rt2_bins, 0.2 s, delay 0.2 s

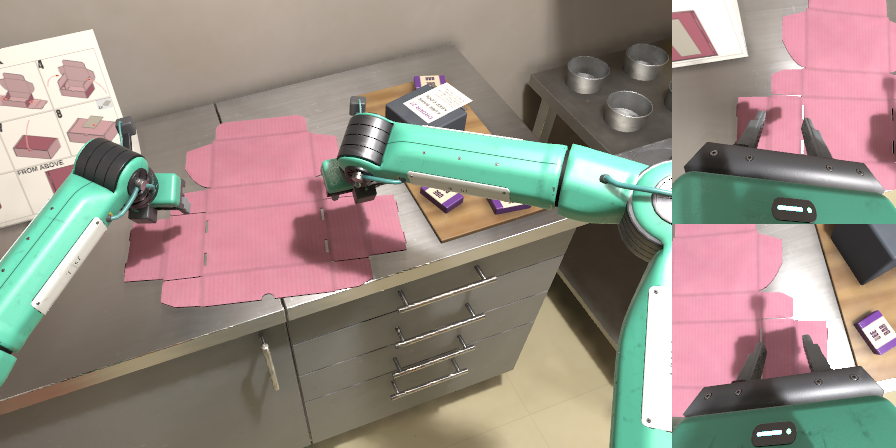R 739 -202 83, 47 -5 -88, -8 -100 1, 54. L 809 108 88, 44 -17 -88, -35 -94 1, 54. Base. Camera 105 15 786, 62 -18 -76, -32 -95 -4

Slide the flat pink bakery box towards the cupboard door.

0 129 128 105 128 128 129 130 130 129 104 128 128 128 130 128 128 128
